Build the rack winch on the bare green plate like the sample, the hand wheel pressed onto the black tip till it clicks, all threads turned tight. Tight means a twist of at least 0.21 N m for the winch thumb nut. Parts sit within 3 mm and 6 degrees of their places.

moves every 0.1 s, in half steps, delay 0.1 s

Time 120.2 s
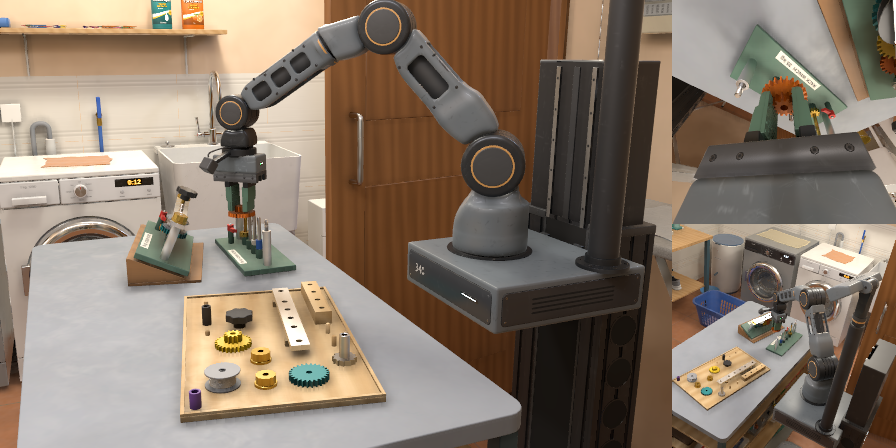C515 R453582598500600499403500524022e525494578

R503486560501462502500
R504486562500462500500
R502488563500464500500
R502498556502468499500
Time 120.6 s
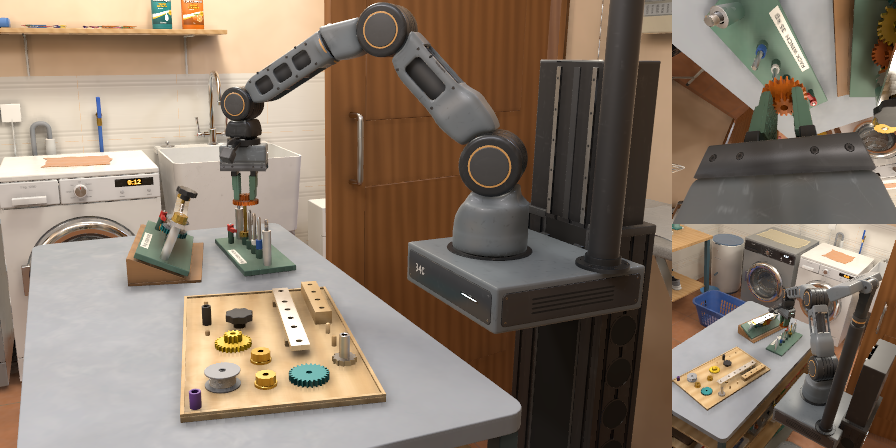C515 R453579612500600499400500495022e525496584

R501516542502474499500
R502524526500482500500
R501524512
R500516503
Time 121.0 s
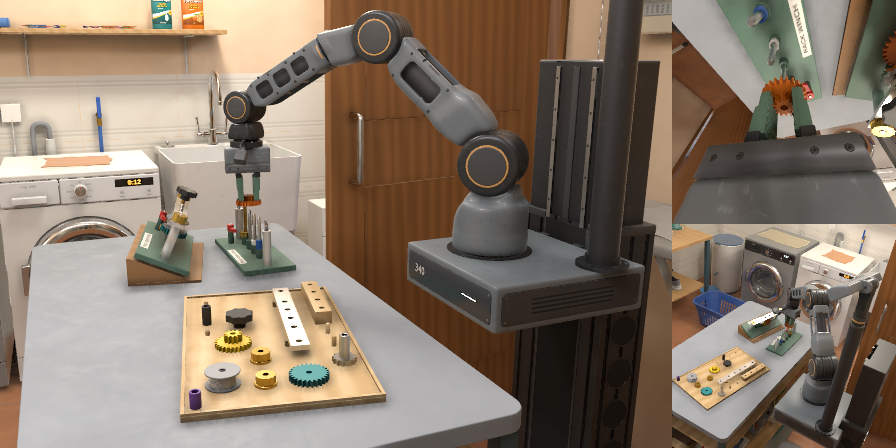C515 R453583618500600499402500481022e523499587

hold
hold
hold
R500502497500498500500
R502506496
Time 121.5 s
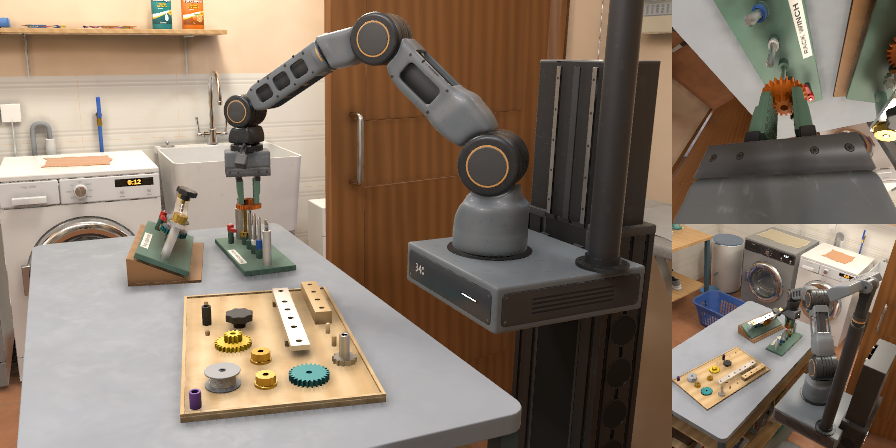C515 R453584618500600499402500481022e523499587

R502510496
R502514499
R500520500
R500524500
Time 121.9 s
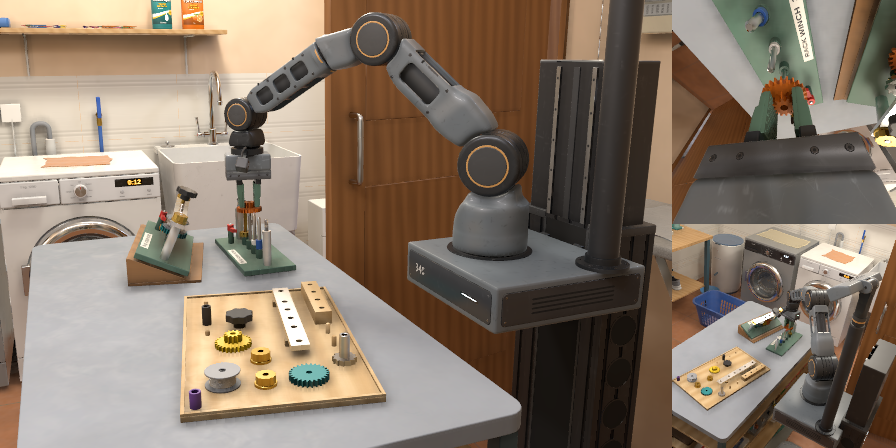C515 R453587618500600499402500480022e522500587

R500534500
R500546500
R500550500
R500548500501500502500
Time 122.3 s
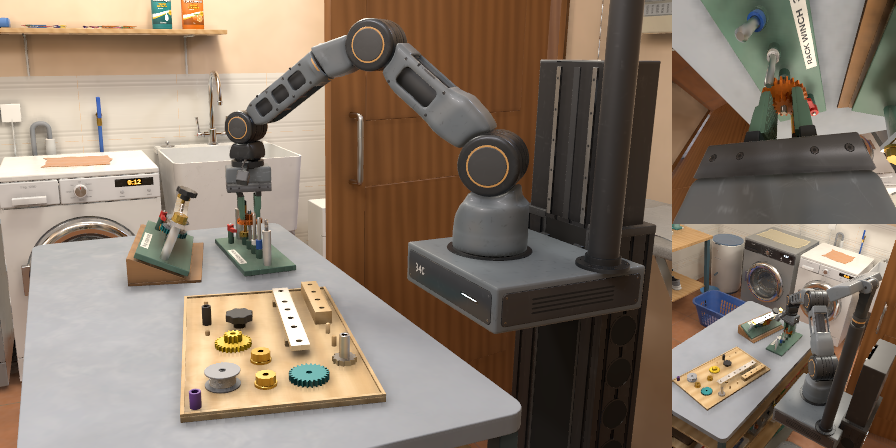C515 R453595618500600499402500480022e519503589

R500536500
R500522500
R500512500
R500506500
